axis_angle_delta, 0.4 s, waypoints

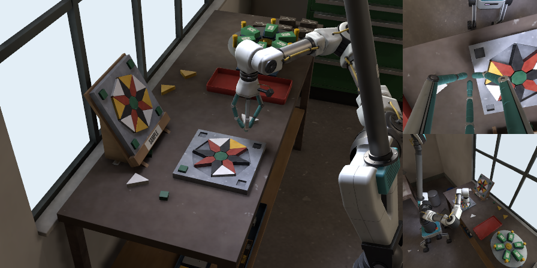R 582 -189 865, 0 0 -100, 52 86 0, 14, tips 0 -14 199, 11 7 200, -11 6 200. Base. Camera -59 1149 1974, 42 -67 -61, -85 -52 -1

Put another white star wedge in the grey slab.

position: 7.6 -9.1 0.8; gripper: 5.1; thumb: 0.0 -1.8 0.0; index: 1.6 0.9 0.0; middle: -1.6 0.9 0.0
base: 0.0 0.0 0.0
